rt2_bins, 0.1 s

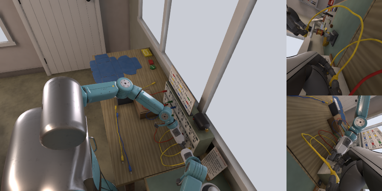R 597 -96 915, 42 -2 -91, 4 100 0, 2, tips 17 34 106, 18 57 107, 6 45 63. L 640 52 818, 44 -5 -90, -8 99 -9, 2, tips 16 -34 106, 19 -57 108, 7 -45 63. Base. Camera 234 -386 1800, 22 65 -73, 96 -29 3

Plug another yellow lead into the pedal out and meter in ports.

0 128 128 128 128 128 128 255 128 128 128 128 128 128 128 128 128 130 128 128 128 128 128 255 128 128 128 128 128 128 128 128 128 128 128 128
